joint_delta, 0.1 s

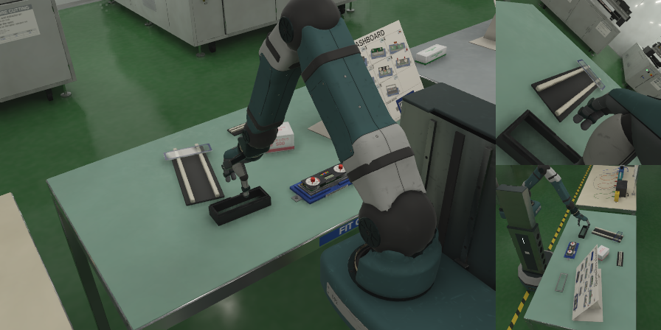R joints 92 38 115 -9 0, 51 -547 86, 0 0 -100, -4 -100 0, 68, tips 15 5 124, 24 89 126, 7 89 125. Torso joints 662. Base. Camera 541 428 871, -39 -73 -56, -86 51 -7

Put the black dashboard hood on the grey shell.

R501512497491499499t500500500i500499500m500500500 B500500500
